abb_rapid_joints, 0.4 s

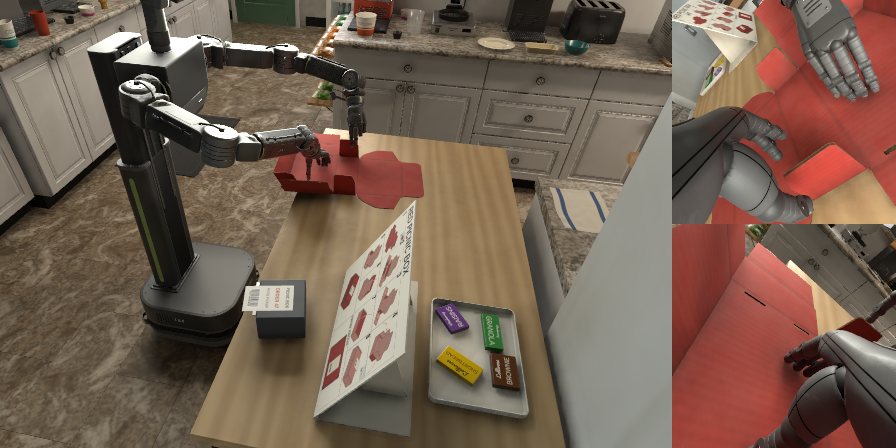R joints 81 27 -100 82 104 -41 -32, 541 -2 893, 1 2 -100, 21 98 2, 81, tips 13 -9 103, 18 89 104, 3 89 105, -11 90 102, -24 88 86. L joints 83 27 -85 52 114 -63 -62, 654 131 959, 7 2 -100, -22 98 0, 53, tips 13 -12 105, 20 -87 105, 5 -68 105, -9 -34 56, -18 -32 50. Torso joints 730. Base. Camera 847 -1320 1757, -13 76 -63, 98 19 3
T_ROB_R: MoveAbsJ [81.4,26.7,-99.5,82.2,103.7,-41.0,-32.2], vmax, fine, tool0;
T_ROB_R: g_MoveTo 80.6;
T_ROB_R: Set_thumb [12.9,-8.9,102.9];
T_ROB_R: Set_index [17.7,89.0,104.2];
T_ROB_R: Set_middle [3.2,89.3,104.7];
T_ROB_R: Set_ring [-10.7,89.8,102.0];
T_ROB_R: Set_little [-23.6,88.0,85.7];
T_ROB_L: MoveAbsJ [82.6,26.6,-85.3,51.7,113.6,-63.0,-61.7], vmax, fine, tool0;
T_ROB_L: g_MoveTo 53.2;
T_ROB_L: Set_thumb [12.7,-11.5,104.6];
T_ROB_L: Set_index [19.8,-86.7,105.1];
T_ROB_L: Set_middle [5.2,-67.9,105.4];
T_ROB_L: Set_ring [-8.5,-33.9,55.5];
T_ROB_L: Set_little [-17.7,-32.4,50.3];
Set_torso [730.1];
Set_base [0.0,0.0,0.0];

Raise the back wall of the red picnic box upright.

T_ROB_R: MoveAbsJ [81.0,25.9,-100.2,81.1,103.4,-41.4,-32.0], vmax, fine, tool0;
T_ROB_R: Set_thumb [13.8,-6.4,103.6];
T_ROB_R: Set_index [17.7,88.9,104.3];
T_ROB_R: Set_middle [2.1,89.5,106.3];
T_ROB_R: Set_ring [-10.7,89.7,102.1];
T_ROB_R: Set_little [-23.4,88.2,85.6];
T_ROB_L: MoveAbsJ [81.5,25.9,-85.0,50.3,113.4,-62.5,-62.8], vmax, fine, tool0;
T_ROB_L: g_MoveTo 45.5;
T_ROB_L: Set_thumb [12.8,-15.5,104.6];
T_ROB_L: Set_index [19.7,-86.9,105.2];
T_ROB_L: Set_middle [5.2,-59.7,105.3];
T_ROB_L: Set_ring [-8.3,-33.8,56.2];
T_ROB_L: Set_little [-17.3,-32.5,49.9];
